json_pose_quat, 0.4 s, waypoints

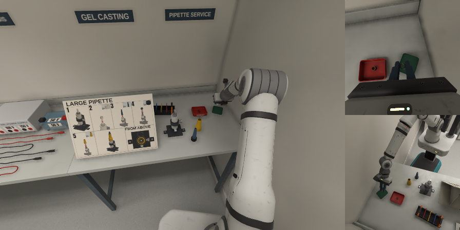R 803 -60 86, 57 10 -82, 19 -98 1, 16. Camera 7 159 670, 73 8 -67, 11 -99 0
{"arm": {"position": [0.803, -0.060, 0.086], "rotation": [0.026, -0.948, -0.090, -0.303], "gripper": 0.016}}

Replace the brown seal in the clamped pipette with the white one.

{"arm": {"position": [0.716, 0.048, 0.151], "rotation": [0.058, -0.935, -0.184, -0.296], "gripper": 0.012}}
